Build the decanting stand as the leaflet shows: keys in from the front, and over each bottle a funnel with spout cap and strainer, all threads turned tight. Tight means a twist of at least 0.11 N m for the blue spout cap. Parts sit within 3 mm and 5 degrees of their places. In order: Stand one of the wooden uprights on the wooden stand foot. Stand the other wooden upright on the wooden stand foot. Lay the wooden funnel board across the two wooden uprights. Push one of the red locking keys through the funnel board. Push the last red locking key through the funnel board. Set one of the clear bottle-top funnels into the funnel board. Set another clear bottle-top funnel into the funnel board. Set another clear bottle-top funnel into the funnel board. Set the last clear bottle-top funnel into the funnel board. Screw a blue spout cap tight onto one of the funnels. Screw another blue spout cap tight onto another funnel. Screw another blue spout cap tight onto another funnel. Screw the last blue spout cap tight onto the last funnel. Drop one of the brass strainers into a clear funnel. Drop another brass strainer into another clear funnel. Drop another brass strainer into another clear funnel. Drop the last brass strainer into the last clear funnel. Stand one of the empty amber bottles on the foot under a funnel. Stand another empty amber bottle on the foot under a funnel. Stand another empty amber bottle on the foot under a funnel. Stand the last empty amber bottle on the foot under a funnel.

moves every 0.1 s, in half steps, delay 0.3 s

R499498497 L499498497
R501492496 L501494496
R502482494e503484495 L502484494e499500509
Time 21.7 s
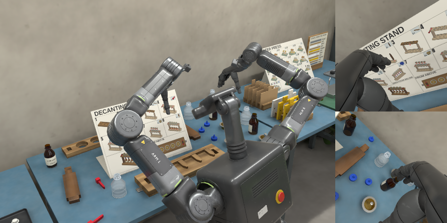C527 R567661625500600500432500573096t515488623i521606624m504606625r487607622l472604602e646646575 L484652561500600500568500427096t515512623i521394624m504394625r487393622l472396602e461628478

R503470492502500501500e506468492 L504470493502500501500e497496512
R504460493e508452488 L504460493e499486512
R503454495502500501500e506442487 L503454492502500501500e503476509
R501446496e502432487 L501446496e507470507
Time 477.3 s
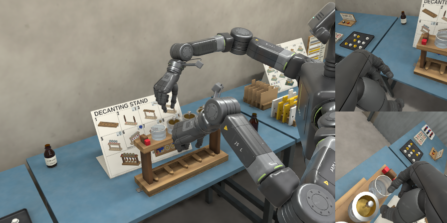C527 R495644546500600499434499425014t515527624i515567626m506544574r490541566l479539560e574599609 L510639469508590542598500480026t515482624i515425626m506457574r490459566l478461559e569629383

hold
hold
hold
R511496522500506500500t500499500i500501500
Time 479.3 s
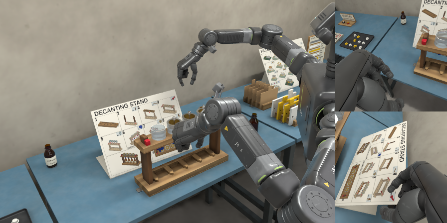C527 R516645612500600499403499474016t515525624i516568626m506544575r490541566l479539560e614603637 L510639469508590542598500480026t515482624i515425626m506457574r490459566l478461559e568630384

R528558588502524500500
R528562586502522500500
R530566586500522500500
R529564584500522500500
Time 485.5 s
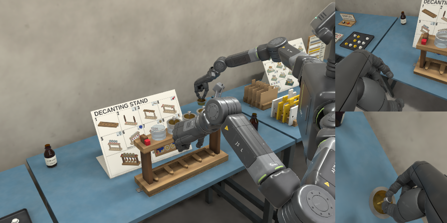C527 R537694677499600501407499536001t515534624i516556625m506545566r490541558l479541553e628620641 L510639470508591542598500480026t515482624i515425626m506457574r490459566l478461559e568630384

R466426411500484500500
R468428413500484500500
R468428413500482500500
R468428413498482500500
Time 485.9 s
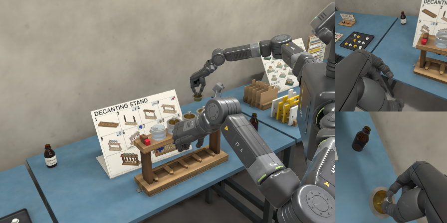C527 R530679660500600500403500524002t515534624i516556625m506545563r490542556l478541551e630616642 L510639470508591542598500480026t515482624i515425626m506457574r490459566l478461559e568630384

R468428415498484500500e470466492
R468428413500484500500e467464490
R468426415500484500500e461466488
R470430412500482498500e458470486
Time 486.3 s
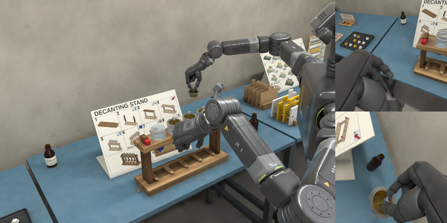C527 R523665642499600501401499512002t515534624i516556625m506546562r490542556l478541551e626613641 L510639470508591542598500480026t515482624i515425626m506457574r490459566l478461559e568630384

R467436409500482498500e451466481
R464446405500482500500e449464478
R463462399498480500500
R462472393498480500500
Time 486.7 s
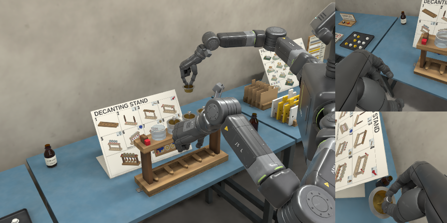C527 R517650624500600500400500501002t515534624i516556625m506546562r490542556l478541551e618606638 L510639470508591542598500480026t515482624i515425626m506457574r490459566l478461559e568630384

R462486393500480500500
R460494392500478502500e436482464
R460498392500478502500e437480460
R462498392498480500500e434484454
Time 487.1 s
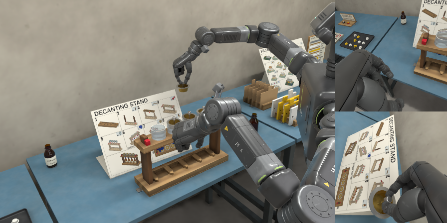C527 R509642604500600500401500487002t515534624i516556625m506546562r490542556l478541551e607600633 L510639469508591542598500480026t515482624i515425626m506457574r490459566l478461559e568629384

R461498392498480500500e433490450
R462498393500478500500e434494446
R461496392500478502500e435494442
R462500395500480502500e436498438
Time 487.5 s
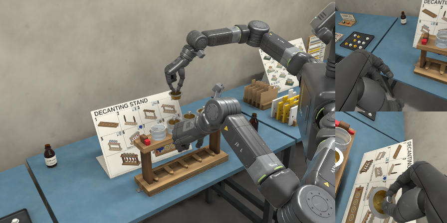C527 R501641581500600500404500472002t515534624i516556625m506546562r490542556l478541551e593596625 L510639469508591542598500480026t515482624i515425626m506457574r490459566l478461559e568629384

R462498393498480502500e437500431
R464500395498480500500
R465502401500480500500
R470510414500482502500t503514495i502487495r500501500
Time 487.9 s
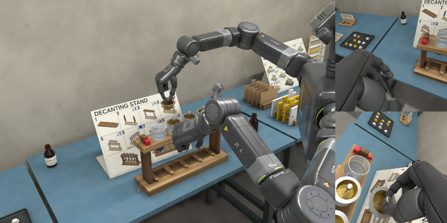C527 R492641559500600500409500458002t515534624i516556625m506546562r490542556l478541551e580595613 L510639469508590542598500480026t515482624i515425626m506457574r490459566l478461559e568629384

R481526447
R494538481498496500500
R502528502
hold
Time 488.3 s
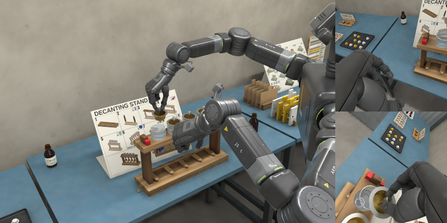C527 R485642538500600500416500446002t515534624i516556625m506546562r490542556l478541551e568597598 L510639469508590542598500480026t515482624i515425626m506457574r490459566l478461559e568630384

hold
R502498500500500502500
hold
hold
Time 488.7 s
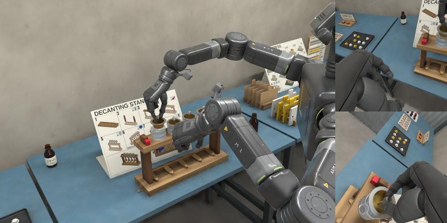C527 R484648536500600500417500444002t516534624i516556625m506546562r490543556l478541551e566600597 L510639469508590542598500480026t515482624i515425626m506457574r490459566l478461559e568630384

hold
hold
R505496505
R506496507
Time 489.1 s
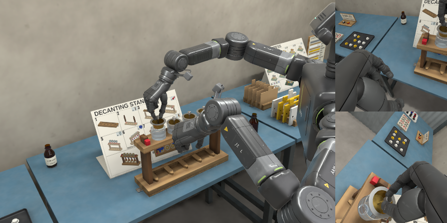C527 R483648535499600500417499444002t516534624i516556625m506546562r490543556l478541551e566600597 L510639469509590542598500480026t515482624i515425626m506457574r490459566l478461559e568630384

hold
hold
hold
R502508500e500500498
R500518500498500502500e498502498
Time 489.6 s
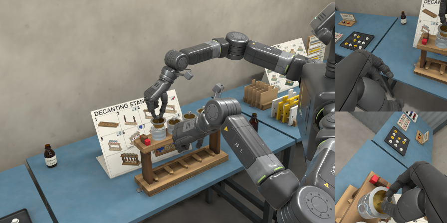C527 R484648536499600500417499444002t516534624i516556625m506546562r490543556l478541551e567600597 L510639469508590542598500480026t515482624i515425626m506457574r490459566l478461559e568630384

R500524502499500504500
R500524502
R502522502
R502520502
hold
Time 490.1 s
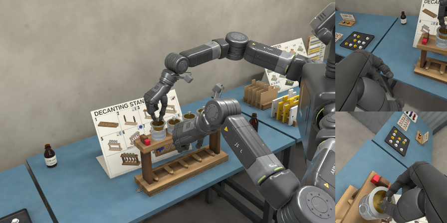C527 R483651536498600499417498444002t516534624i516556625m506546562r490543556l478541551e567601598 L510639469508590542598500480026t515482624i515425626m506457574r490459566l478461559e568630384

hold
R504498501
hold
Rt501511497i502490497
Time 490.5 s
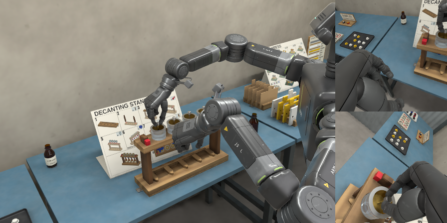C527 R483656536497600499417497444002t516534624i516556625m506546562r490543556l478541551e566603598 L510639469508590542598500480026t515482624i515425626m506457574r490459566l478461559e568630384

Rt500504499i500497499
Rt500499500i500501500
Rt500499500
Rt500498500i500501500
